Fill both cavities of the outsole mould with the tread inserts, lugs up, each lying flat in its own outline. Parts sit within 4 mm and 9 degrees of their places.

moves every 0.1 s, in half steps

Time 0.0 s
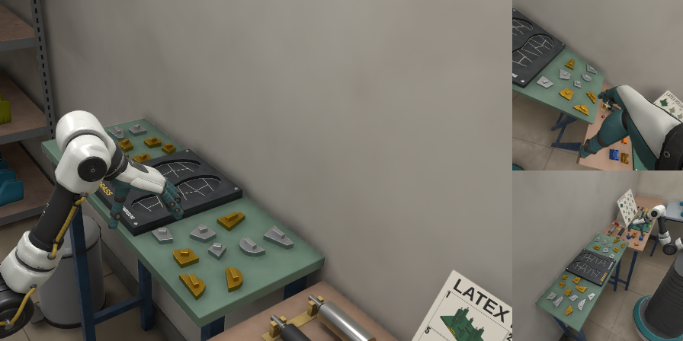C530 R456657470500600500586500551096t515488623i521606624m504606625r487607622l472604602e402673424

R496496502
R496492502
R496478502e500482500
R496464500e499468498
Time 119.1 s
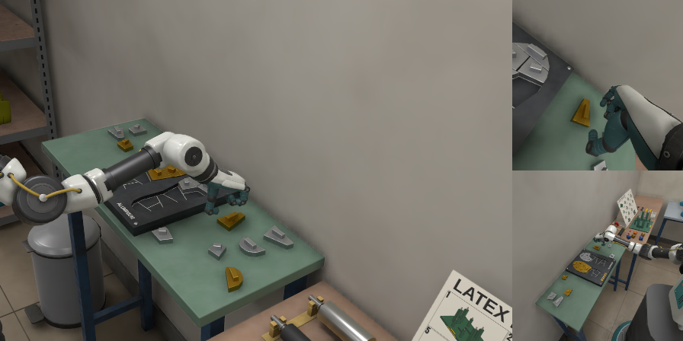C530 R495696535510599497583493555033t516514609i515580610m506543574r490540566l479539559e400660484

hold
hold
hold
hold
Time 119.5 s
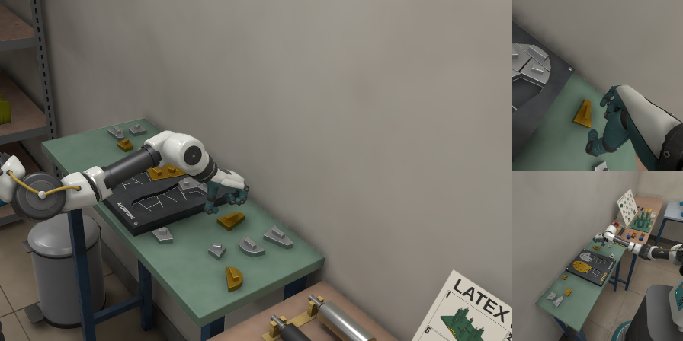C530 R495696535510599496583493555033t516514609i515580610m506543574r490540566l479539559e400660485

hold
hold
hold
hold
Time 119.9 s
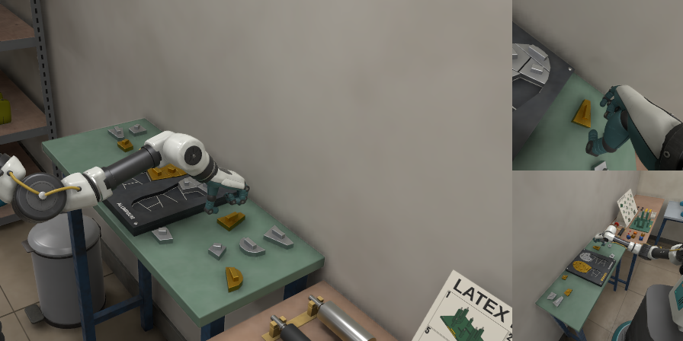C530 R494695535511599496583493555033t516514609i515580610m506543574r490540566l479539559e400660485

R499496503503496501500
R504498507504490503500
R510502515507480505500
R513508523508472507500
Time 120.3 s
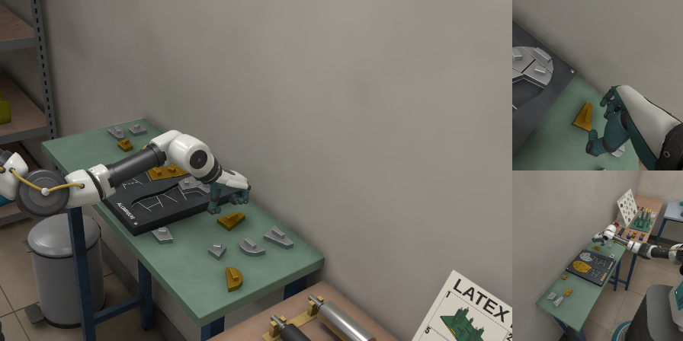C530 R496696537509600499580493560033t516514609i515580610m506543574r490540566l479539559e401659486

R512514521508474507500
R506516515506482503500
R499516507504492503500
R496510502
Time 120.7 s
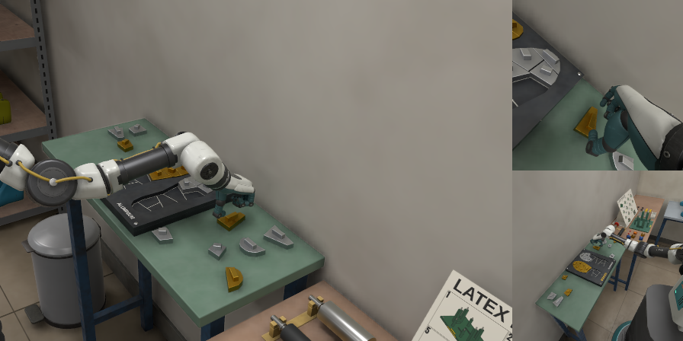C530 R498700540505600505571493570033t516514609i515580610m506543574r490540566l479539559e404655491

R497502499
R496498497
hold
hold
R497496499
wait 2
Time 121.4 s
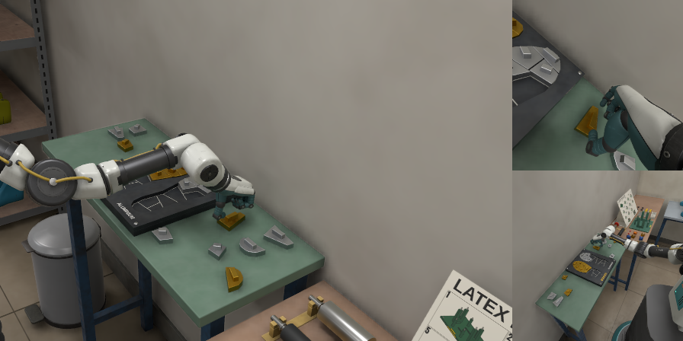C530 R498701540505600505571493570033t516514609i515580610m506543574r490540566l479539559e404655492

hold
hold
hold
R494494501
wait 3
R495504496t501505498i501495498
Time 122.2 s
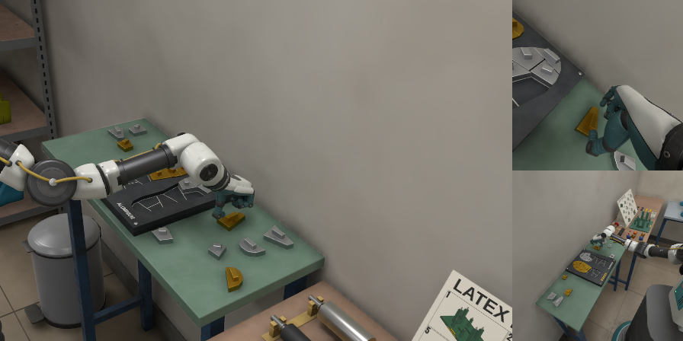C530 R497701540505600505571493570033t516514609i515580610m506543574r490540566l479539559e404655492

R495514496
R495520496i501496498
R497518499t500503499i501496499
R497510499t500504499i500495499
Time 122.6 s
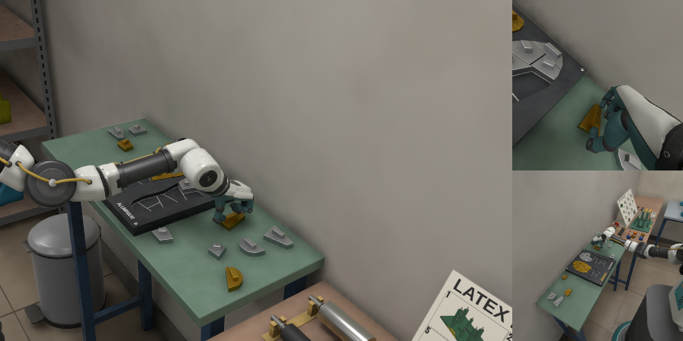C530 R497705540505600505571493570025t516519607i517574608m506543574r490540566l479539559e403656492

R496502500t500504499i500495500
Ri500495500
Ri501495500
Ri500501500
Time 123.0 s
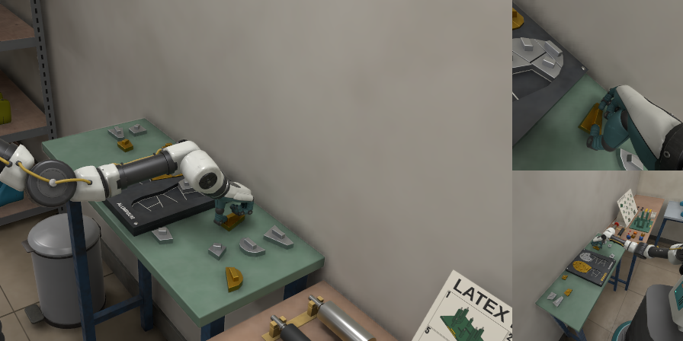C530 R497706540505600505571493570019t516522606i517569608m506543574r490540566l479539559e403656492

Ri500497499m500500499
Rt500505499i501494497m500500497r500500497l500500498
Rt501508498i502490496
Rm500500497r500500497l501500497
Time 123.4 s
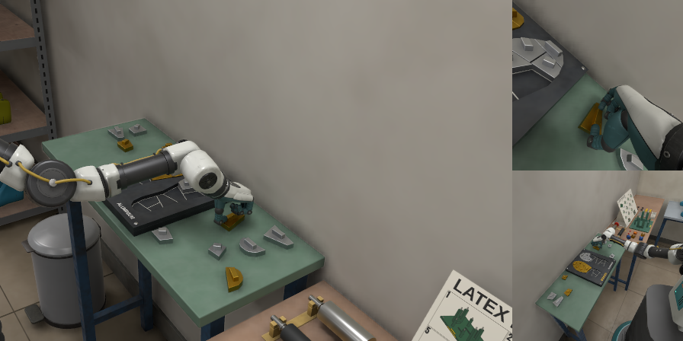C530 R497706540505600505571493570018t516523606i517568607m506543572r490540564l479539558e403656492

R496490500t501510497i502489496m500500497r500500497l501501497
R496480500m500500497r500500497
R497464499m500500497r500500497l500500498
R497446499m500500497r500500497l500500498
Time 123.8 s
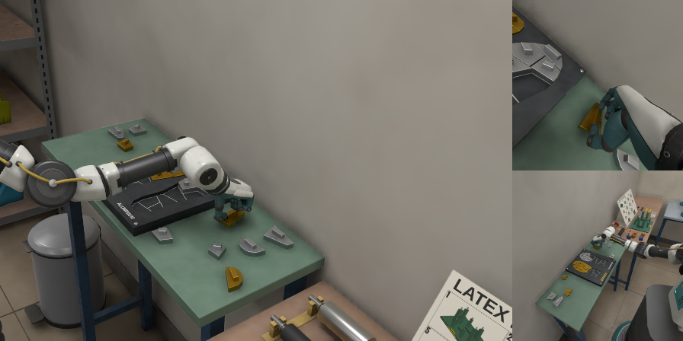C530 R497702540505600505571493570017t517523607i518568608m506543567r490540560l479539554e403656492

R489440501499504498500
R480448509499510498500m500500497r500501498l500501498
R463464520500524500500
R445474533501538502500
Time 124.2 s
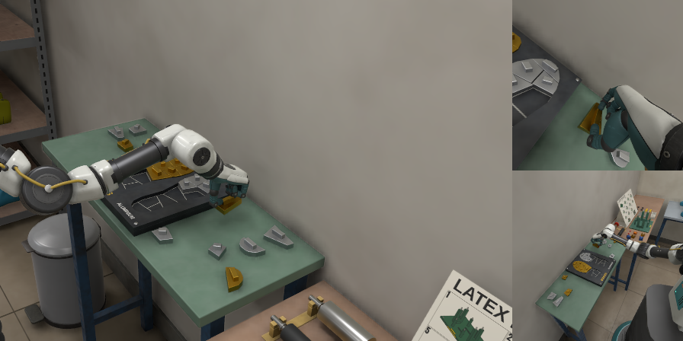C530 R493694542506600504578493562017t517523607i518568608m506543564r491541558l479540552e402658488

R426482543501552502500m500501499r499501499l500501499
R412486551500562500500
R407490555500568500500
R404492557500570500500m500501499r500501499l500501499
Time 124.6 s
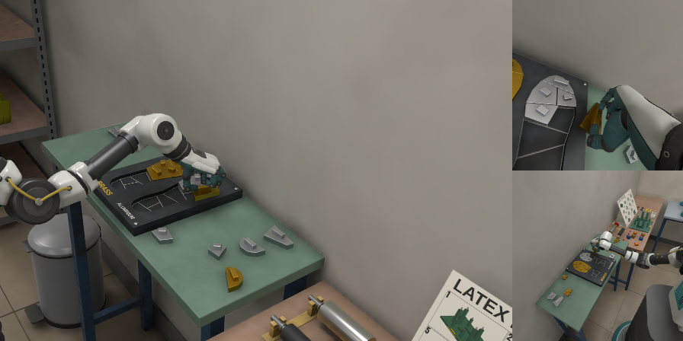C530 R477692552506600502597493524018t517523607i518568608m506544563r490542557l478541551e391669495

R405494556500570500500
R404494557500570500500
R404496557500570500500
R405496559499570503500
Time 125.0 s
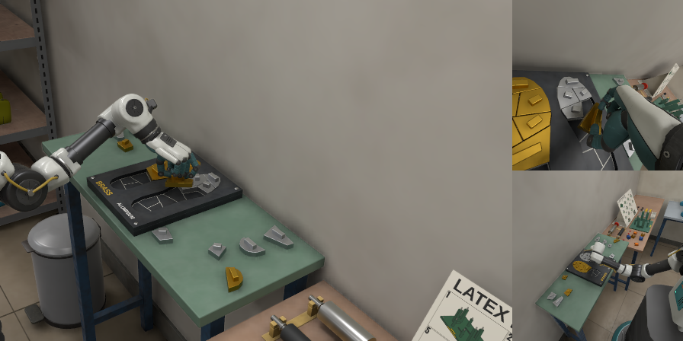C530 R461692562507600500598493483018t517523607i518568608m506545563r490542556l478542551e377675516

R403496560499570503500
R401494561498568501500
R405498556498564501500
R414502552500560500500
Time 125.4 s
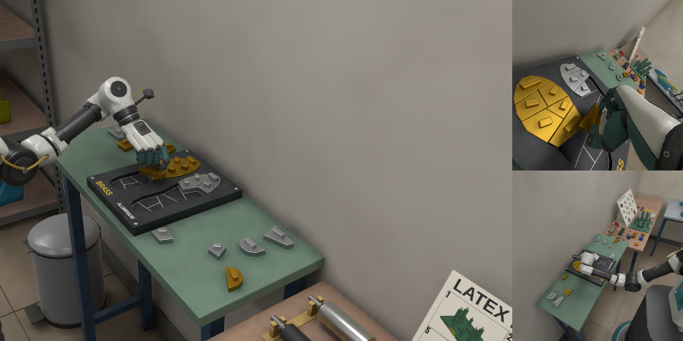C530 R440692574506600497577494437018t517523607i518568608m506545563r490542556l478542551e365671535

R432508542500550500500
R450512530500536500500
R471512518501520502500
R486510508501508502500
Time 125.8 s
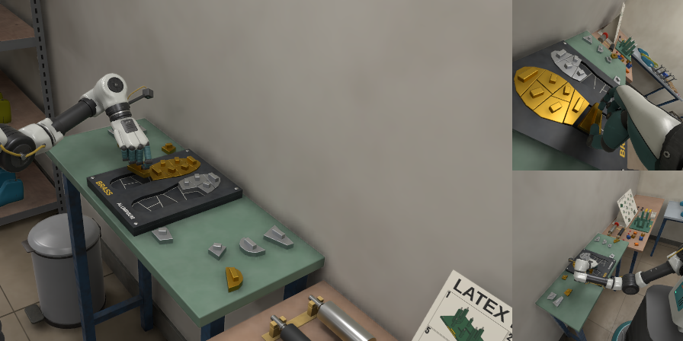C530 R432696580505600496561494421018t517523607i518568608m506545563r490542556l478542551e361666543

R494506501
R497502499
R497500499
hold
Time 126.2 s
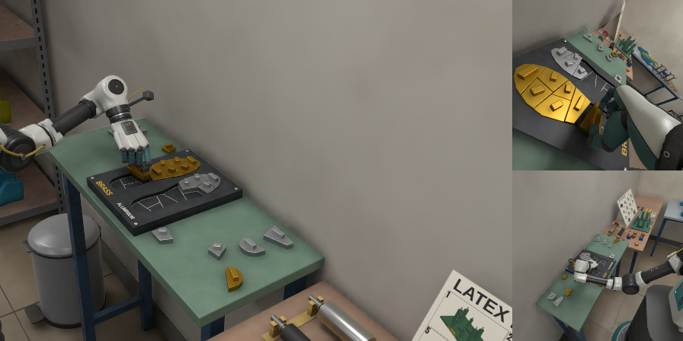C530 R432697580504600496561494421018t517523607i518568608m506545563r490542556l478542551e361666544

hold
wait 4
R501496497506502506500
R505500497508502511500
R505502497508502510500
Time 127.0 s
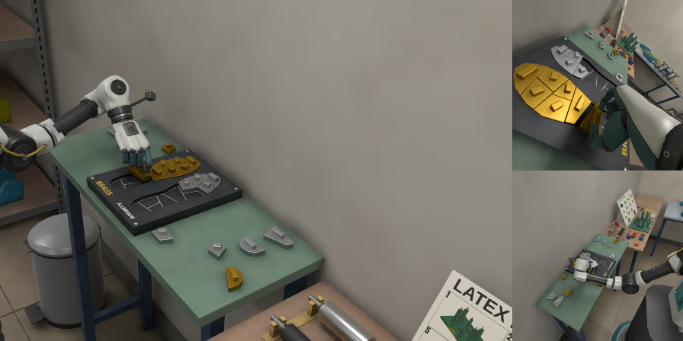C530 R433697580501600499561499420018t517523607i518568608m506545563r490542556l478542551e363666543

R499506498
R498502496
R498500496
R499498498498500496500
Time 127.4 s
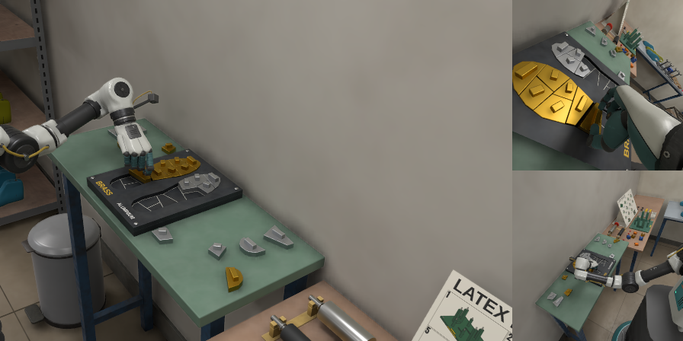C530 R433699579499600500560501420018t517523607i518568608m506545563r490542556l478542551e363666542

R496500500496500493500t501510495i501490497r500501500
R496502502495500491500
R497504504496500493500
R500502504
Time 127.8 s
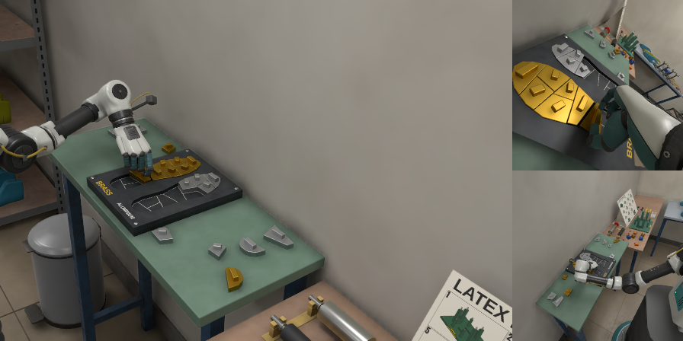C530 R433700580503600497560496420018t517524607i517568608m506545563r490543556l478542551e362666543

R499500503499500498500
R498498501
hold
R497496499
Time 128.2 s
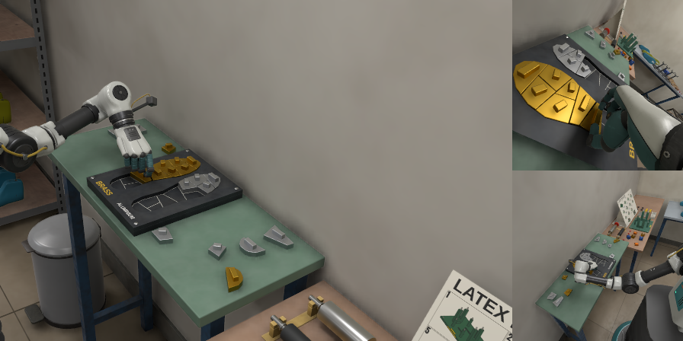C530 R434701580504600497560495420018t518524607i517568609m506545563r490543556l478542551e362666543

hold
hold
hold
R498496501
hold
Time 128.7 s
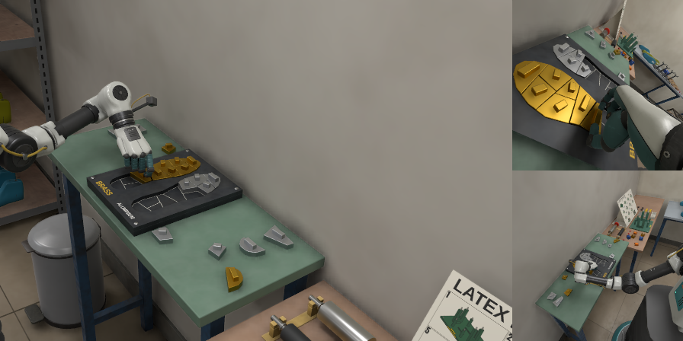C530 R434701580504600497560495420018t518524607i517568608m506545563r490543556l478542551e362666543

hold
R497496499
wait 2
R497498499t500505498i501494498
R497496499t499500500i500499500
R497494499t500498500i500502500
R497490499t500495501i500504500
R496484500t499494499i499507499m500499503r500499502l500499501
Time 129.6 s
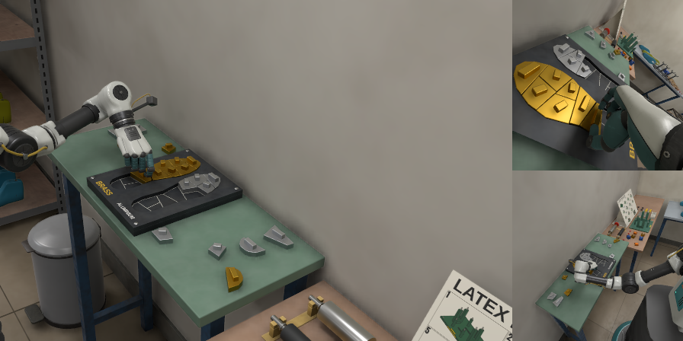C530 R434701580504600497560495420022t517521607i517571609m506545563r490543556l478542551e363666543

R496476502500498500500t499496499m500499507r500500504l501497503
R497476506500492500500t499499499i499503499m500498507r500498506l500499504
R500478509500482500500t500501500m500500506r500499503l500499503
R504484516500466500500t500501500i500499500m500500505r500497504l501499505
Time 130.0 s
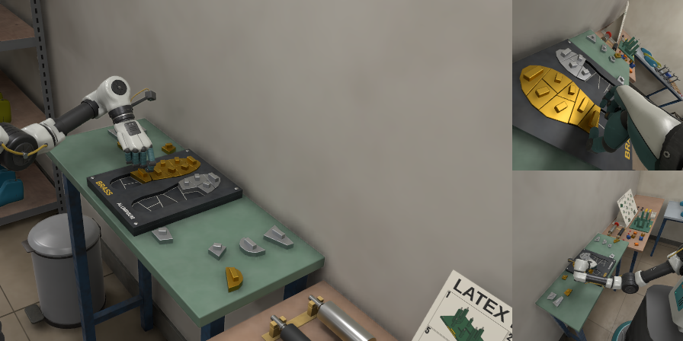C530 R434698581504600497563495422027t516518606i516576608m506543570r490542561l478540554e362665544

R509488525499452498500r500498503
R509492534499440498500r500499503l501500504
R510494540499434498500m500500501r500500502l500500502
R510496543499430498500
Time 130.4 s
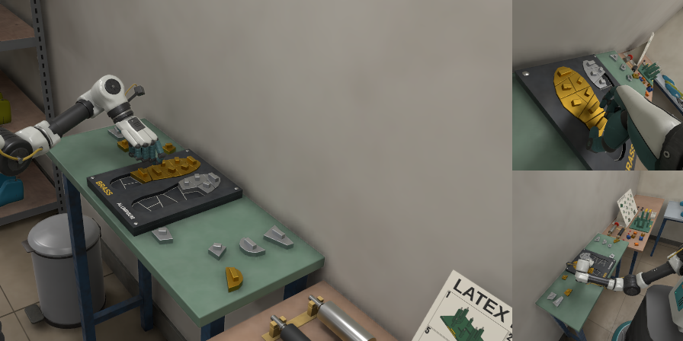C530 R436696586505600498585495448026t516519606i516575608m506543574r490540565l479539559e359668542

R508496548500428500500r500501501
R505496550500428500500
R504496553502428499500
R502496554501430497500
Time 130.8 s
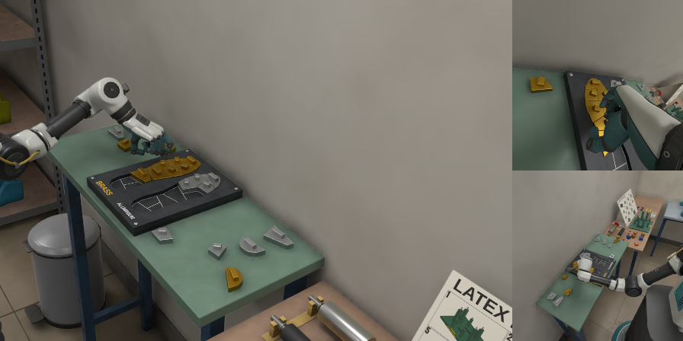C530 R438696597505600500600495500026t516519607i516575608m506543574r490540566l479539560e358670540

R500496555501430497500
R499496560501428497500
R495496562502428499500
R493496566500430500500
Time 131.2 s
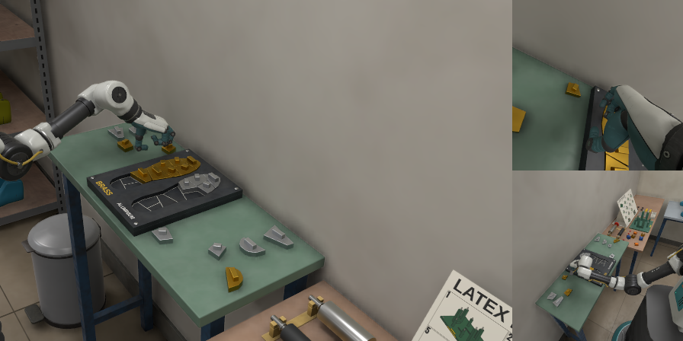C530 R438696609506600503588493547026t516519607i516575608m506543574r490540566l479539560e361669540

R491496567500432500500
R490496565502434499500
R489496559502442499500
R490496544502456499500
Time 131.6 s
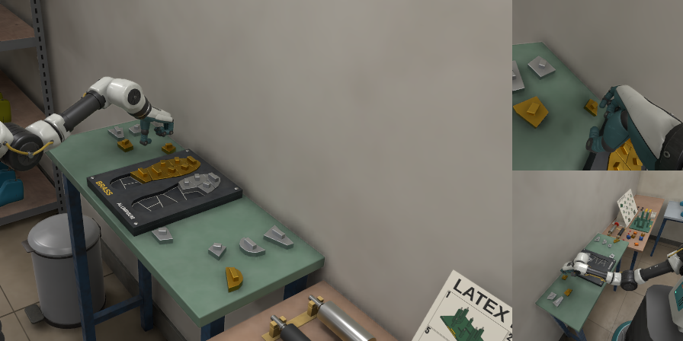C530 R437696622505600505559493580026t516519607i516575608m506543574r490540566l479539560e367663543

R491496530501470502500
hold
R496496505
R496496500500500500500
hold
